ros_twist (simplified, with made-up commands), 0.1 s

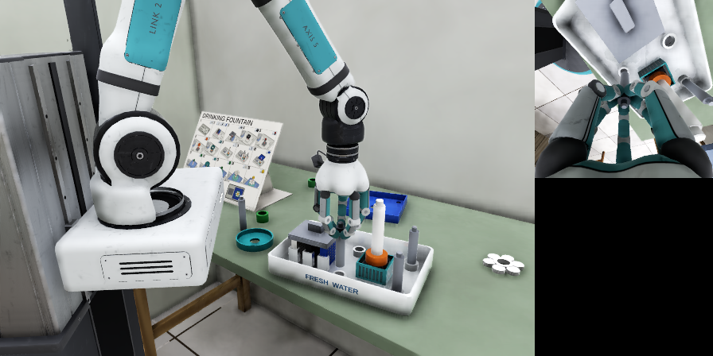R 402 132 129, -1 0 -100, 83 -55 0, 13, tips 0 -13 145, 13 -4 146, 8 12 146, -9 12 146, -13 -4 146. Base. Camera 256 -591 506, 0 94 -34, 100 -2 -4

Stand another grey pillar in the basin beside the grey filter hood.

twist: {linear: {x: 0.000, y: 0.000, z: 0.000}, angular: {x: 0.00, y: 0.00, z: 0.00}}
gripper: {position: 0.020}
thumb: {thumb_x: 0.000, thumb_y: 0.000, thumb_z: 0.000}
index: {index_x: 0.000, index_y: 0.000, index_z: 0.000}
middle: {middle_x: 0.000, middle_y: 0.000, middle_z: 0.000}
ring: {ring_x: 0.000, ring_y: 0.000, ring_z: 0.000}
little: {little_x: 0.000, little_y: 0.000, little_z: 0.000}
cmd_vel: {linear: {x: 0.000, y: 0.000}, angular: {z: 0.00}}
